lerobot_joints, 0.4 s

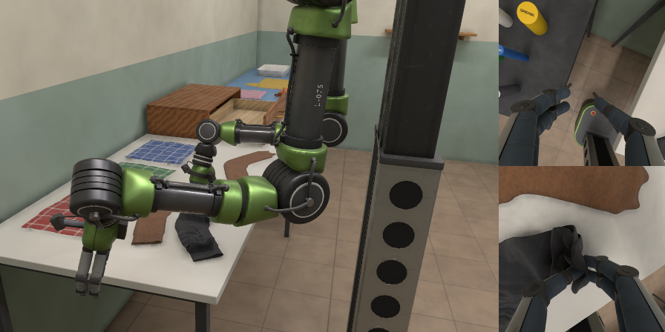R joints -4 -9 98 23 -78 113, 401 -189 37, -10 -25 -96, -36 -90 26, 0, tips 0 -5 141, 12 8 144, -12 7 144. L joints 36 -3 108 43 -105 77, 433 373 150, 20 6 -98, 26 -97 0, 34, tips 0 26 145, 12 -25 147, -12 -25 147. Torso joints 751. Base. Camera 21 938 642, 20 -91 -37, -97 -23 3
{"right_j1.pos": -4.2, "right_j2.pos": -9.5, "right_j3.pos": 98.1, "right_j4.pos": 22.6, "right_j5.pos": -78.1, "right_j6.pos": 113.2, "right_grip.pos": 0, "right_thumb_x.pos": 0.0, "right_thumb_y.pos": -5.3, "right_thumb_z.pos": 140.7, "right_index_x.pos": 11.5, "right_index_y.pos": 7.8, "right_index_z.pos": 144.3, "right_middle_x.pos": -11.5, "right_middle_y.pos": 7.4, "right_middle_z.pos": 144.1, "left_j1.pos": 35.8, "left_j2.pos": -3.5, "left_j3.pos": 108.5, "left_j4.pos": 43.0, "left_j5.pos": -105.5, "left_j6.pos": 76.6, "left_grip.pos": 27, "left_thumb_x.pos": 0.0, "left_thumb_y.pos": 26.0, "left_thumb_z.pos": 145.4, "left_index_x.pos": 11.5, "left_index_y.pos": -25.1, "left_index_z.pos": 146.7, "left_middle_x.pos": -11.5, "left_middle_y.pos": -24.6, "left_middle_z.pos": 146.6, "t1.pos": 751.4, "forward.pos": 0.0, "left.pos": 0.0, "turn_left.pos": 0.0}

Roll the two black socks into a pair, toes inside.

{"right_j1.pos": -15.2, "right_j2.pos": -3.1, "right_j3.pos": 91.2, "right_j4.pos": 7.8, "right_j5.pos": -82.5, "right_j6.pos": 126.4, "right_grip.pos": 0, "right_thumb_x.pos": 0.0, "right_thumb_y.pos": 15.0, "right_thumb_z.pos": 128.2, "right_index_x.pos": 11.5, "right_index_y.pos": -11.2, "right_index_z.pos": 134.3, "right_middle_x.pos": -11.5, "right_middle_y.pos": -10.7, "right_middle_z.pos": 134.9, "left_j1.pos": 35.8, "left_j2.pos": -3.5, "left_j3.pos": 108.5, "left_j4.pos": 43.1, "left_j5.pos": -105.5, "left_j6.pos": 76.6, "left_grip.pos": 27, "left_thumb_x.pos": 0.0, "left_thumb_y.pos": 25.9, "left_thumb_z.pos": 145.5, "left_index_x.pos": 11.5, "left_index_y.pos": -24.9, "left_index_z.pos": 146.8, "left_middle_x.pos": -11.5, "left_middle_y.pos": -24.9, "left_middle_z.pos": 146.7, "t1.pos": 751.4, "forward.pos": 0.0, "left.pos": -0.1, "turn_left.pos": 0.0}
